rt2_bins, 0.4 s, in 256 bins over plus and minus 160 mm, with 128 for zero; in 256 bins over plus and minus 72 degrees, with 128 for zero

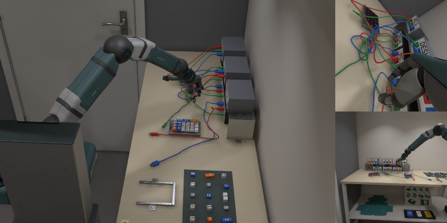R 569 -469 105, -9 -21 -97, 90 -44 1, 20, tips 15 22 125, 16 71 126, 6 44 74. Base. Camera -987 -426 1184, 80 5 -60, 6 -100 0

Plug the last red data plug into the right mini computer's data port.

0 106 153 125 161 138 87 201 128 128 128 128 128 128 128 128 128 128 128 128
